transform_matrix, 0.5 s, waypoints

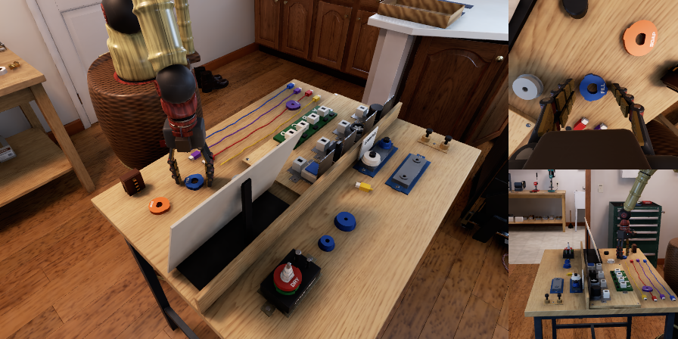R 474 -5 22, -1 -1 -100, -47 -88 1, 72. Base. Camera 1081 -153 612, -64 35 -68, 49 87 -1
matrix: 0.885 -0.466 -0.010 0.474 -0.466 -0.885 -0.005 -0.005 -0.006 0.009 -1.000 0.022; gripper: 0.072
base: 0.000 0.000 0.000

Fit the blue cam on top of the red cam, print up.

matrix: 0.885 -0.466 -0.009 0.473 -0.466 -0.885 -0.005 -0.005 -0.005 0.009 -1.000 0.022; gripper: 0.040
